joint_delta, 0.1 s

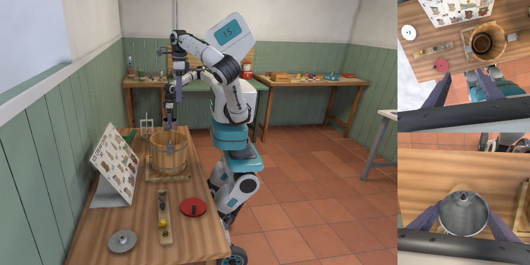R joints 112 68 -121 117 -88 77 -134, 392 -326 136, 0 0 -100, 0 100 0, 103. L joints 157 37 -114 98 144 -104 56, 327 179 490, 0 0 -100, 0 -100 0, 65. Torso joints 322. Base. Camera 323 1286 823, -8 -90 -42, -100 7 4

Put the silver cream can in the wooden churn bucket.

R500500500500500500500490 L500500500500500500500485
